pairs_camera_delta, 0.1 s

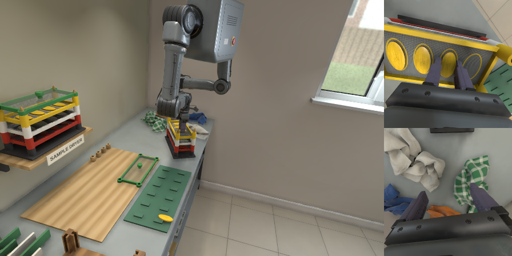R -132 -157 1623, -11 90 42, -89 10 -45, 94. L -64 10 1381, -11 90 43, 30 44 -85, 31. Base. Camera 1546, 11 -90 -43

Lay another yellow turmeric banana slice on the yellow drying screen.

R: position x=+0 y=+0 z=+0 | L: position x=+0 y=+0 z=+0 grip=+6 | base forward=+0 left=+0 turn_left=+0.0
